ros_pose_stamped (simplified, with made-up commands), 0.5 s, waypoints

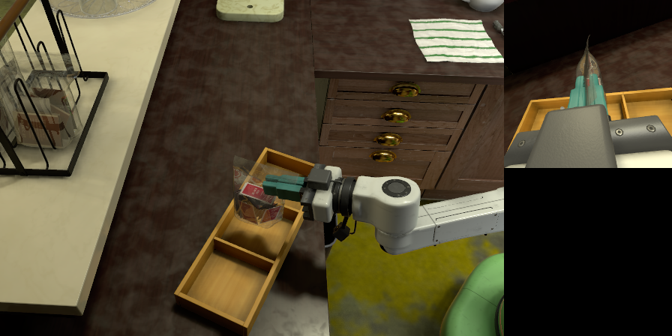R 635 536 951, 92 33 -21, 34 -94 0, 6. Camera 321 962 1605, 43 -50 -75, -76 -65 1
pose: {position: {x: 0.6348, y: 0.5361, z: 0.9505}, orientation: {x: -0.767, y: -0.135, z: -0.618, w: 0.109}}
gripper: {position: 0.0065}

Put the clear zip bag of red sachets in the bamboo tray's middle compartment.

pose: {position: {x: 0.6347, y: 0.5351, z: 0.8948}, orientation: {x: -0.766, y: -0.136, z: -0.618, w: 0.109}}
gripper: {position: 0.0074}
